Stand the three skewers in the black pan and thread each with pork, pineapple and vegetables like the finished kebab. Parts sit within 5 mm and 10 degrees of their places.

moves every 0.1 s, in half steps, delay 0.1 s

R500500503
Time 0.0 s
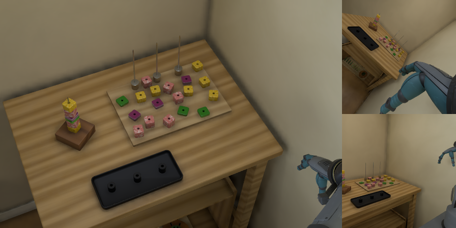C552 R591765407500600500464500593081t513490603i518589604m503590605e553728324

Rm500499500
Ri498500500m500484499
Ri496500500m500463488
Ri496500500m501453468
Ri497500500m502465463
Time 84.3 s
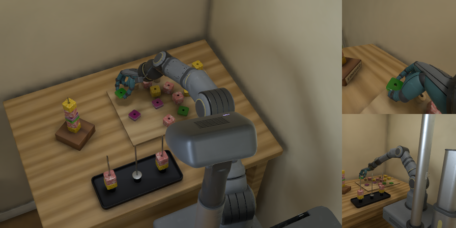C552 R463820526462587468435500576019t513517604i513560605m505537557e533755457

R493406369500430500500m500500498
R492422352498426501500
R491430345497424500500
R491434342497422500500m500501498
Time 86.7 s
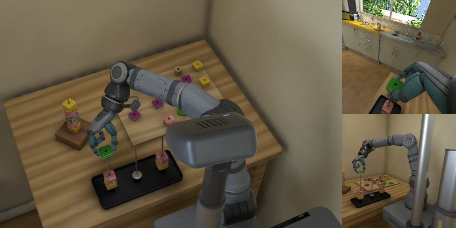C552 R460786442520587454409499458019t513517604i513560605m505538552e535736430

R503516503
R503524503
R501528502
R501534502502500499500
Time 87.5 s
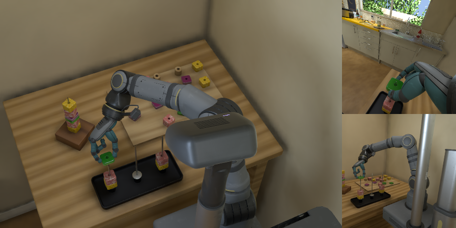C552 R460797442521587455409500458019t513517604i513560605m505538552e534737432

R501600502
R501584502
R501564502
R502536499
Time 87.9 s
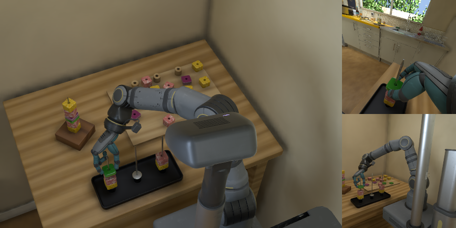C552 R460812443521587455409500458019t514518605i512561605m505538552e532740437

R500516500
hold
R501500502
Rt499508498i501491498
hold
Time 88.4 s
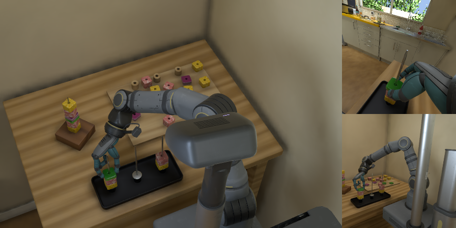C552 R460815442521587455409500458019t515518605i512561605m505538552e531741439

Rt500504499i501495499
R501500502t501500500i500501500
Rt501500500
Rt501499500i500502500
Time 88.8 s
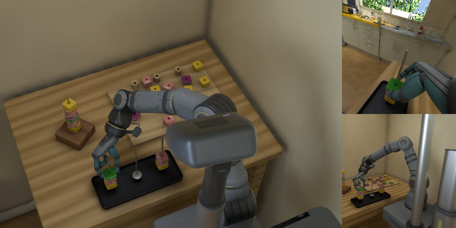C552 R460815442521587455409500458020t514517605i512561605m505538552e531741439

R496496514500502500500t500498500i500502500
R487490537500508500500t500497500i500503500
R486488573498522501500t499496500i500504500m500499504
R493490609498540501500i501503500m500498506
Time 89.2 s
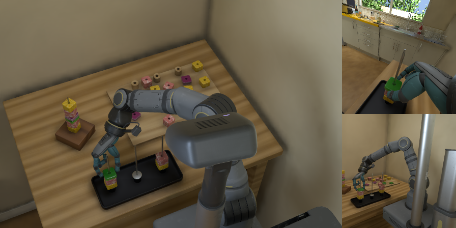C552 R459815444520587455409500459024t515515605i512564605m505538552e531741440

R512500634500558500500t499498500m500499507
R534510647500568500500m500500505
R549518653500574500500t499500500m500500504
R559524652500576500500
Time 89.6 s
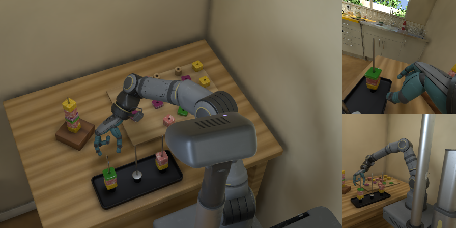C552 R459815463508587450401500485027t514512605i513567605m505536560e533743444

R561524651500576500500i500499500
R559524649500576500500
R558524648501574502500
R557524646503572500500
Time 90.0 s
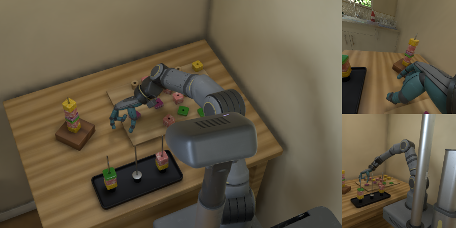C552 R468819488486586451404500528027t513512605i513567605m505536562e538745447

R554522633502560499500
R544520613502544499500e500524531
R531514579500524500500e497522527
R515508545e496516517
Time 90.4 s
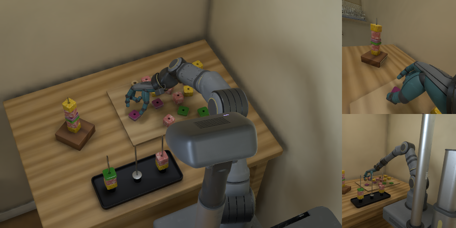C552 R476822511470586459420501560027t513512605i513566605m505536562e541748452

hold
hold
R501498502
hold
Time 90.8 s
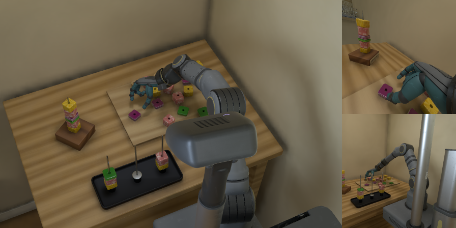C552 R478823516468586461422500563027t513512605i513566605m505536562e540750454

R499500498
R495508491
R488520484500502500500
R483536477
R482546476
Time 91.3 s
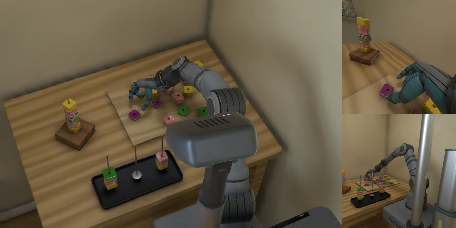C552 R477825515468586461423500564027t513512605i513566605m505536562e540750454

R487550482
R492546491
R497532497
hold
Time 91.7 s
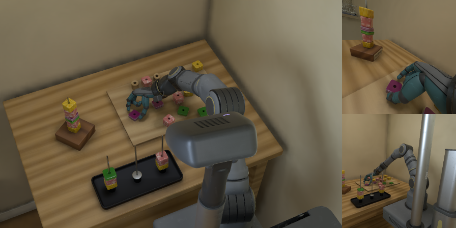C552 R475833512468586461423500564027t513512605i513566605m505536562e539751455

hold
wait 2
Rt500505500i500495500
hold
Rt500505500i500495500
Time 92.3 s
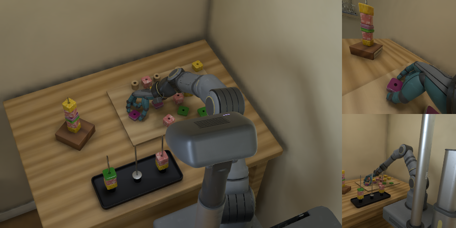C552 R475834512468586461423500564025t513513605i513565605m505536562e539752456

Rt500505500i500495500
Ri500495500
Rt500502499i500498499
Rt500506499i501494499m500500498
Rt500508498i501493498m500500497
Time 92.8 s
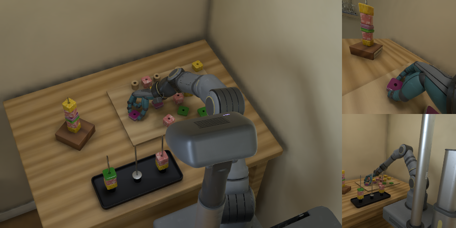C552 R475834512468587461423500564019t513517605i513561605m505536562e539752456

R500488500t500509499i500492499
R500464500i500492499m500500497
R500428497500496500500
R498390489500488500500m500500497
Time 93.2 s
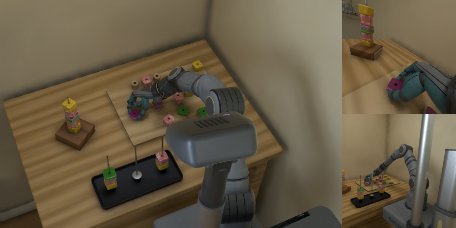C552 R475833512468587461423500564018t513518605i512560605m505536559e539752456

R493370467500474500500
R484366432500454500500
R475378400500440500500m500500498
R471396374500430500500
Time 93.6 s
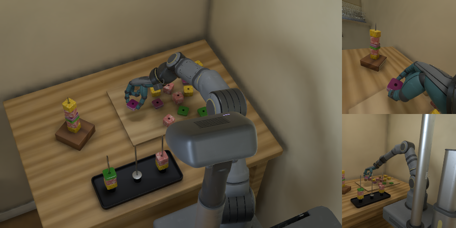C552 R474814508473587458416500554018t513518605i512560605m505536556e539745449

R467408360500428500500
R465416351500426500500m500501498
R464420347497426500500
R465426346497426500500
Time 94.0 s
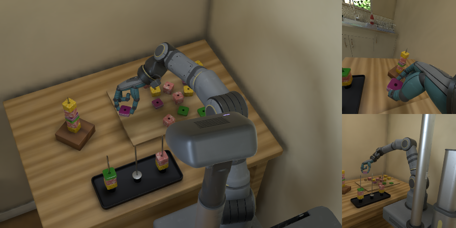C552 R469798486491587452402500518018t513518605i512560605m505537554e538740441

R464436344497426500500
R463452340499428498500
R465472348500438500500
R472490369498456501500
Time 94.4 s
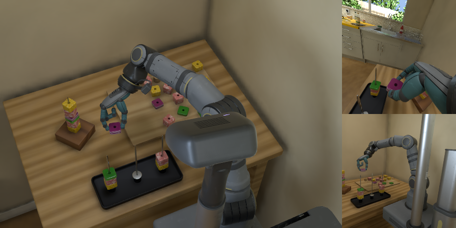C552 R464787461511587452403500477018t513518605i512560605m505537553e536737435

R480498406498474501500
R491502447
hold
hold
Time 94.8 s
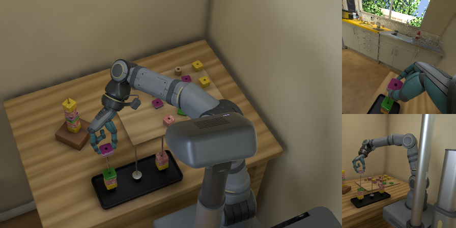C552 R460786443521587455409500458018t513518605i512560605m505537553e534736430

hold
hold
R500506503
R500512503
R500520503
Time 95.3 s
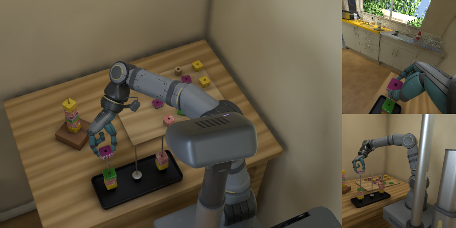C552 R460786442521587455409500458018t513518605i512560605m505537553e534736430

R501526502
R501530502
R501538502
R501554502
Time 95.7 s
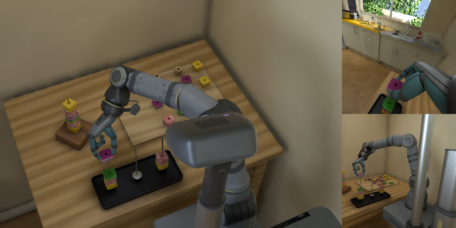C552 R460791442521587455409500458018t513518605i512560605m505537553e534736430

R501574502
R501586502
R501590502
R501576502
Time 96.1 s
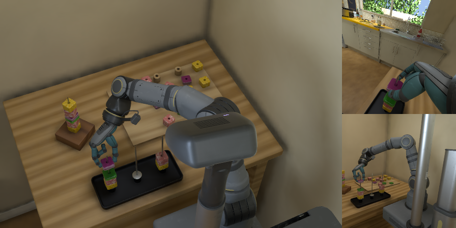C552 R460803442521587455409500458018t513518605i512560605m505537553e533737433

R501558502
R501534502
hold
hold
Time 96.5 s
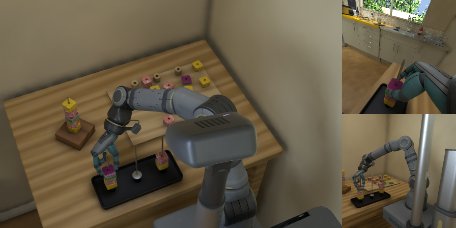C552 R460812442521587455409500458018t513518605i512560605m505537553e531740437

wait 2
R501500502t500504499i501496499
Rt501500500i500499500
Rt500499500i500501500
R500498506t500499500i500502500
R488490526t500498500i500502500
R482480553t500497500i500503500
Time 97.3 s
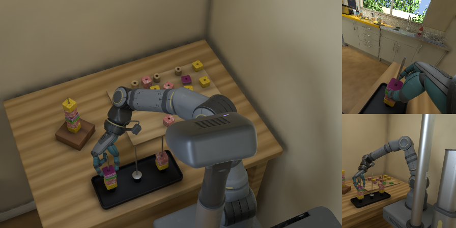C552 R460812443521587455409500458021t513516605i512562606m505537553e531740437

R494466585t500496500i500504500m500499504
R517460609i500503500m500500505
R551466625500504500500t500499500m500500506
R579478632500508500500m500500505
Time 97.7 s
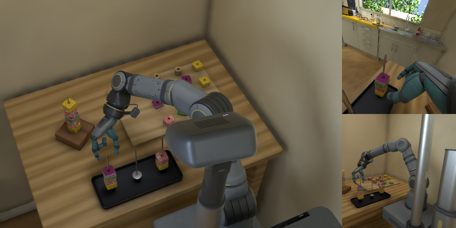C552 R459807456521587455409500458026t513513605i512566606m505537557e529743442

R599490637500526500500m500500504
R607496637500546500500m500500503
R609498636500566500500
R609498636500578500500
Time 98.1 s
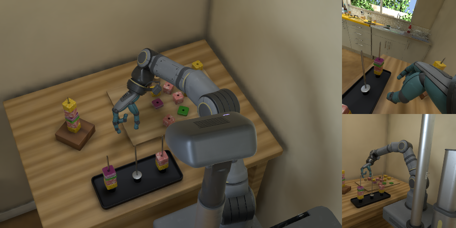C552 R474805478513587452404500473026t513513605i512566606m505537562e534746448

R609500636500584500500
R610500635500584500500
R609500633500584500500
R609500633500584500500
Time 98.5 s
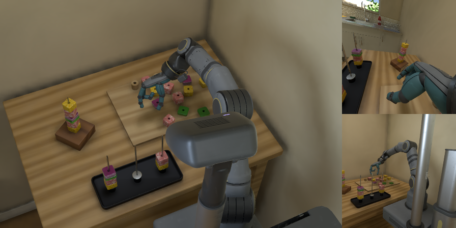C552 R491805500490587451402500519026t513513605i512566606m505537562e543745449

R608504632502586499500
R605516629502586499500
R595544616500582500500
R582574598500576500500
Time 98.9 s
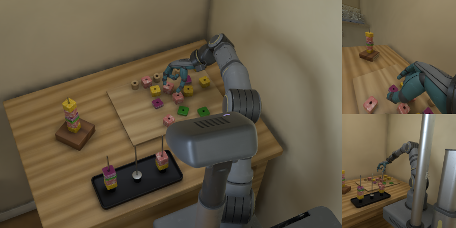C552 R507806522469587461422500563026t513513605i512566606m505537562e549746450

R554594567500558500500
R531594536502540499500
R512568514
hold
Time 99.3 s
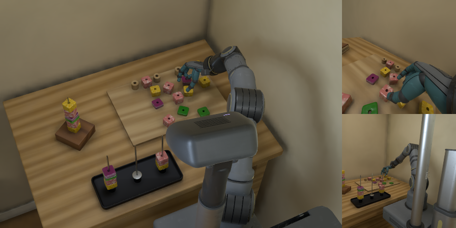C552 R516820533458586473446500584026t513513605i512566606m505537562e552749454

hold
hold
hold
hold
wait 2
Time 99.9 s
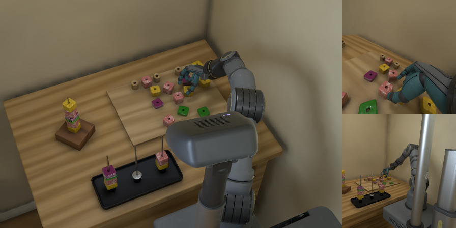C552 R516823533458587474447500585026t513513605i512566606m505537562e553750454

R499500498
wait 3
R490506495
R484516490
R477530485
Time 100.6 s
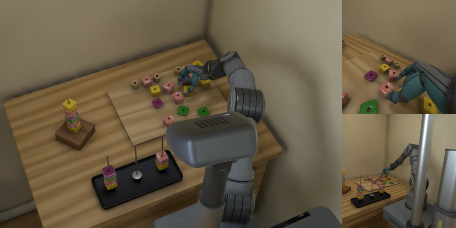C552 R516823533458587474447500585026t513513605i512566606m505537562e553750454

R476540484
R480542489
R489538493
R496526498
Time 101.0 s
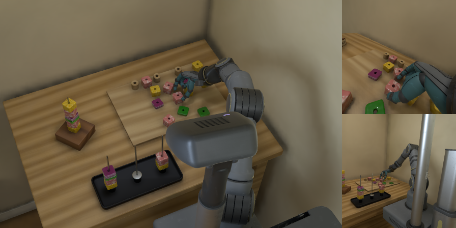C552 R512829531458587474447500585026t513513605i512566606m505537562e552750455

hold
hold
hold
hold
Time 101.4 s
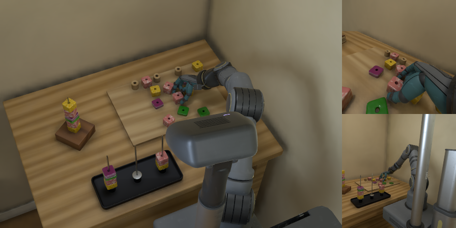C552 R512832530458587474447500585026t513513605i512566606m505537562e552751456

Rt500506500i500494500
hold
Ri501494500
Rt500505500i500494500
Rt500501500i500498500
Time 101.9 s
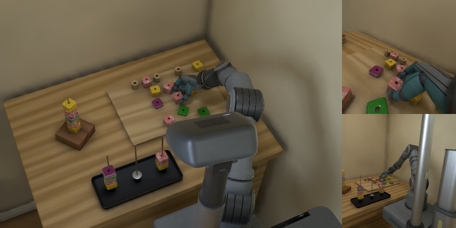C552 R512832530458587474447500585019t513518605i513561606m505537562e552751456

Rt500505499i500495499m500500499
R500500500t500509498i501491498m500500497
hold
R500488500t501510498i501490498m500500497
R500466500m500500497
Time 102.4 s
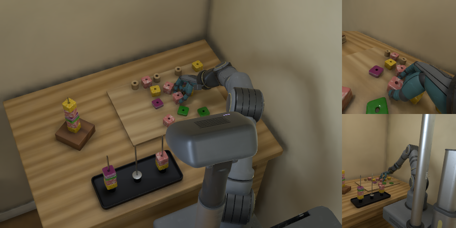C552 R512832530458587474447500585016t513519605i513559606m505537560e552751456

R492436488
R480410467500496500500t501509498m500500497
R462402438500484500500
R443408406500464500500
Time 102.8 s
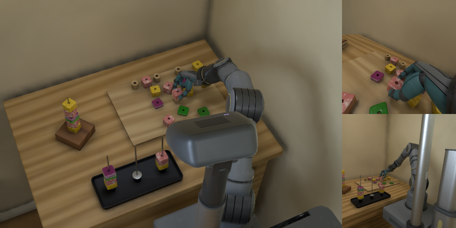C552 R511824529458587474447500585016t513520605i512559605m505537556e551747452

R429420387498446501500m500500498
R422428375498432501500
R419430372497426500500
R418432370499422498500m500501499
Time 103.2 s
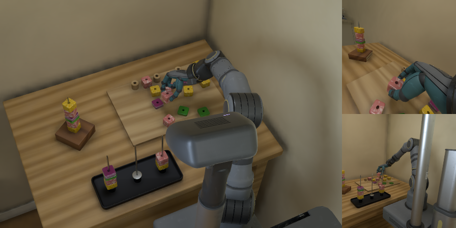C552 R501810512465587465428499570016t513520604i512559605m505537554e548740441

R418432370499422498500
R418432370500422500500
R418430367498422501500
R418430367498422501500
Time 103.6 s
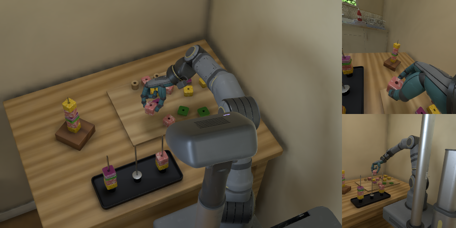C552 R488799491484587453406500534016t513520604i512559605m505538553e545737435

R418432367498422501500
R417434366497422500500
R417442366497424500500
R415452364498428501500
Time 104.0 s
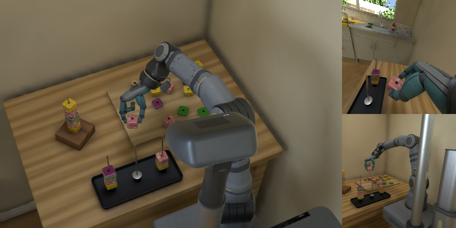C552 R475788469505587451400500490016t513520604i512559605m505538553e540736432

R423468374498442501500
R436484392498460501500
R456494421498478501500
R475498456
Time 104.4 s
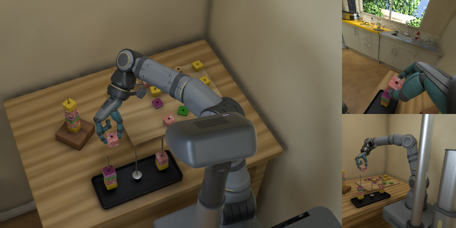C552 R463782448522587455410500456016t513520604i512559605m505538553e535737433

R490500482
hold
hold
hold
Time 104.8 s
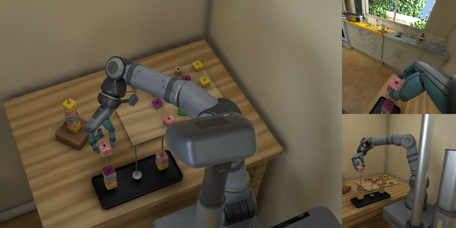C552 R459782442523587456412500453016t513520604i512559605m505538553e533737432

hold
hold
R503498503
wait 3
R503512500
R504526499
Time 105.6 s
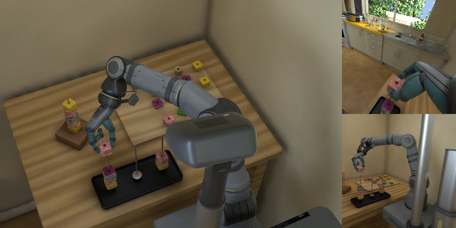C552 R460782442523587456412500453016t513520604i512559605m505538553e533737432

R504534499
R503536500
R503542500502500499500
R501552502
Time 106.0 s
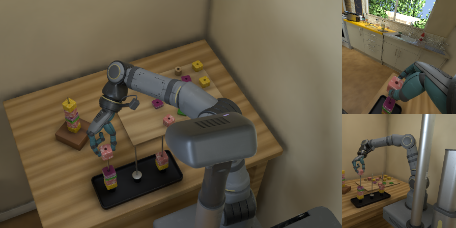C552 R460787442523587456412500453016t513520604i512559605m505538553e534737432

R501572502
R501588502
R501586502
R501568502
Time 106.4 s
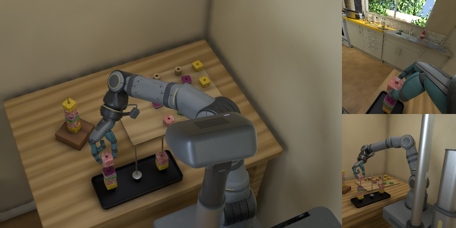C552 R460797442524587456412500453016t513520604i512559605m505538553e533738434

R501542502
hold
hold
hold
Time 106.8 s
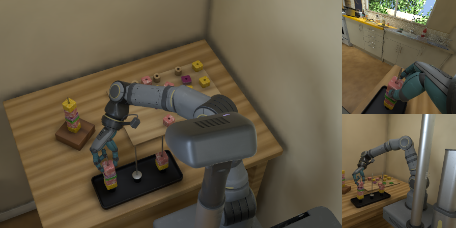C552 R460807442524587456412500453016t513520604i512559605m505538553e532739437

hold
R501500502t500506499i501493499
Rt500502500i500498500
Rt500499500i500501500
R500498506t500499500i500501500
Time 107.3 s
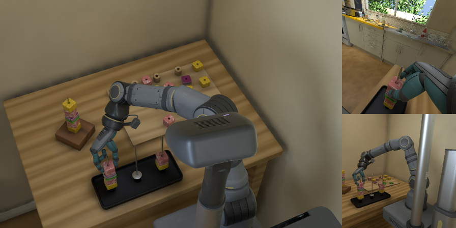C552 R460807442524587456412500453017t513519605i512559606m505538553e532739437

R491492526500504500500t500498500i500502500
R483486551500512500500t500498500i500502500
R490484590498528501500t500496500i500504500
R506486621498544501500t500498500m500499502
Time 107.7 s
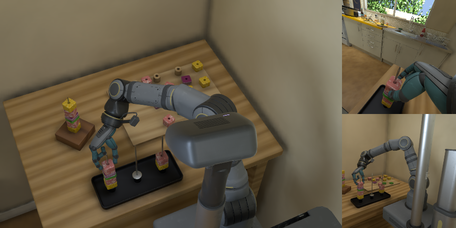C552 R459806445523587456411500455020t513517605i512562606m505538553e531740438

R535490642500560500500i500502500m500500505
R557494649500570500500m500500505
R569498649500576500500m500500505
R577502648500578500500i500499500m500499504
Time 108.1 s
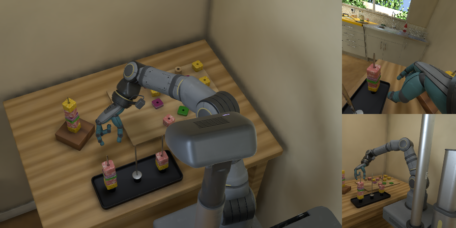C552 R461804466509587451402500482024t512515605i512565606m505537557e534742442

R577502648500578500500m500499504
R578502646502578499500
R577502645503578500500
R577502645503580500500
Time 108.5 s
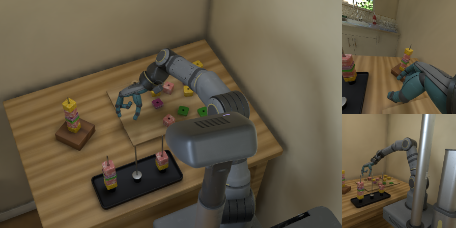C552 R473804490487586451403500526023t512515605i512564606m505536562e540741443

R576502643501578502500
R574502645500578500500
R573510643500578500500
R572522639500578500500
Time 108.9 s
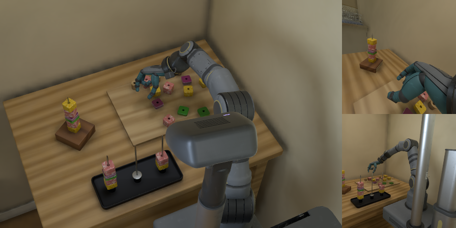C552 R484805514467586462424500565023t512515605i512564606m505536562e544742445

R563550623502574499500
R552578600502566499500
R532592568502548499500
R517590535502530499500
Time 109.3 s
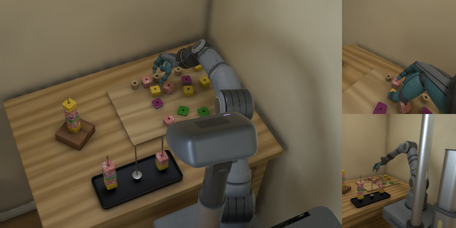C552 R495811535455587478457501590023t512515605i512564606m505536562e544746451

R506564513
hold
hold
hold
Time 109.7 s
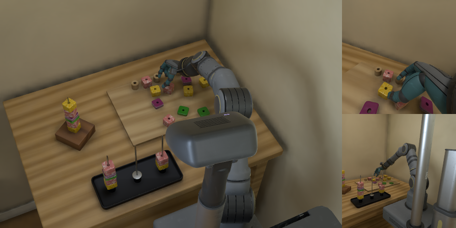C552 R497823540453587485469500595023t512515605i512564606m505536562e545750454

hold
hold
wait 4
R489508496
R479518494500500503500
